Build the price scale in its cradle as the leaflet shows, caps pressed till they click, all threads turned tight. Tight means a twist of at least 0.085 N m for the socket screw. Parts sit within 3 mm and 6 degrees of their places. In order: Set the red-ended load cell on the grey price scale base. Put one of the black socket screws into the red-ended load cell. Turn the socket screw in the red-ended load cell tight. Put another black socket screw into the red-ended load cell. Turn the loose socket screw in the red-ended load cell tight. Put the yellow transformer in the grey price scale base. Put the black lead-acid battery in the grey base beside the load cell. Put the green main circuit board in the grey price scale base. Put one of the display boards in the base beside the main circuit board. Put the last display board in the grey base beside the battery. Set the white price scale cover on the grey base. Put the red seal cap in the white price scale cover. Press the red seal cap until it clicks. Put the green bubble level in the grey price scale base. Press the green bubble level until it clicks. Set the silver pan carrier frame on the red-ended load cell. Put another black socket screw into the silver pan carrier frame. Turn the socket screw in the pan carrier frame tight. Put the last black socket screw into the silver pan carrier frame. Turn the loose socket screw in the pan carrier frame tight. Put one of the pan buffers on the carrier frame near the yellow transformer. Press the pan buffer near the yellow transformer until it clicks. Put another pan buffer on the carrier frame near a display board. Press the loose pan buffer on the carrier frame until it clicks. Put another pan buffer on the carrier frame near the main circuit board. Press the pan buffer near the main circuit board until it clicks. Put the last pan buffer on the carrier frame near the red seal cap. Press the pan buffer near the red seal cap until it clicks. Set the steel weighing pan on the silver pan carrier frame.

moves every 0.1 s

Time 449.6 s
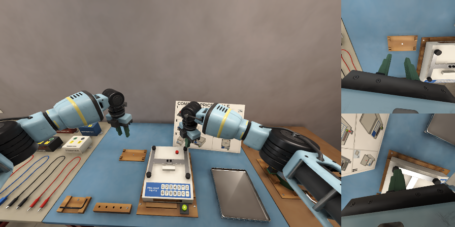C533 R524622353501600500550500414000e579566303 L436608363500600500596500472036e395556298

R530498483500489500500
R538506478500486500500
R542511475499484500500
R543511475499484500500
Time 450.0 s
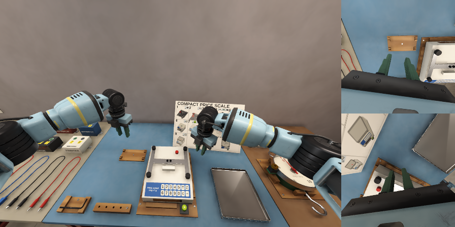C533 R540624344501600500568500426021e597567297 L436609363500600500596500472036e395556298

R542511475499484500500
R543511475500484500500
R544511474500484500500
R543511475499484500500
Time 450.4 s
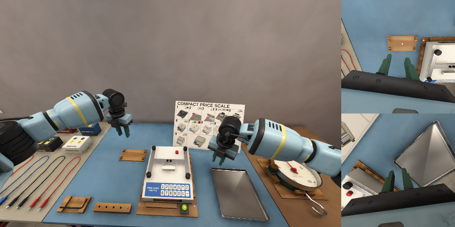C533 R559628332501600500583500445021e615567285 L436609363500600500596500472036e395556298

R542511475499484500500
R543511475500484500500
R543511475500484500500
R544511474500483500500
